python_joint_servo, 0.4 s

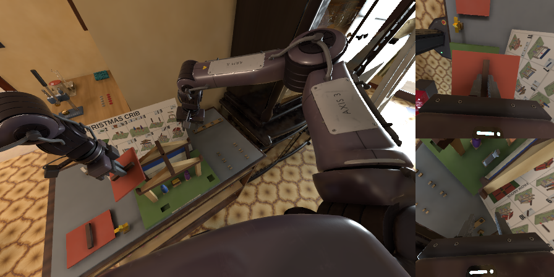R joints 109 20 -118 84 -62 13 -6, 584 -79 200, 17 8 -98, 30 94 13, 46. L joints 116 57 -112 120 -74 13 79, 430 198 230, 4 -15 -99, 96 28 0, 13. Torso joints 830. Base. Head -18 50. Camera 130 -22 676, 60 -19 -77, -30 -95 0
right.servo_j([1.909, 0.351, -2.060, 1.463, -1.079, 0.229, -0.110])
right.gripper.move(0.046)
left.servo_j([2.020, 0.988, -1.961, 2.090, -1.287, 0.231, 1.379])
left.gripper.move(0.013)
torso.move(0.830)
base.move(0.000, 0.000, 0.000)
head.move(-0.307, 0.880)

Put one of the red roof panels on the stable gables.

right.servo_j([1.814, 0.499, -2.008, 1.518, -0.954, 0.011, 0.286])
left.servo_j([1.986, 0.873, -1.884, 2.103, -1.222, 0.245, 1.528])
left.gripper.move(0.000)
